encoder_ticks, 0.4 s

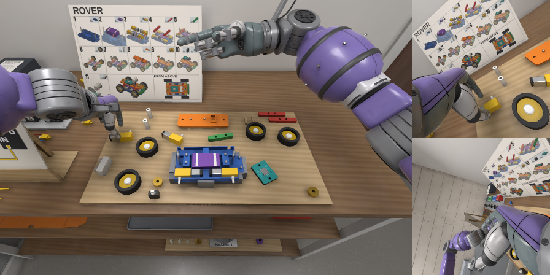R joints 97 25 -54 63 143 -76 37, 542 13 1103, -71 67 21, 58 73 -35, 52, tips 15 1 124, 15 92 125, 7 44 75, -10 41 66. L joints 132 59 -122 114 47 -55 80, 541 247 862, 0 0 -100, -99 -11 0, 17, tips 15 -24 125, 15 -69 126, 7 -43 74, -10 -40 66. Torso joints 381. Base. Head 0 50. Camera 179 0 1255, 64 0 -77, 0 -100 0
3149,2338,1436,2765,3680,1185,2464,52,15,1,124,15,92,125,7,44,75,-10,41,66,3554,2721,661,3348,2587,1422,2955,17,15,-24,125,15,-69,126,7,-43,74,-10,-40,66,381,0,0,2048,2049,2617

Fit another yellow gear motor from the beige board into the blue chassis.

3149,2338,1436,2766,3679,1185,2464,51,15,1,124,15,92,125,7,44,74,-10,41,65,3517,2716,659,3331,2551,1452,2960,9,15,-31,125,15,-64,126,7,-43,73,-10,-41,66,381,0,0,2048,2049,2617
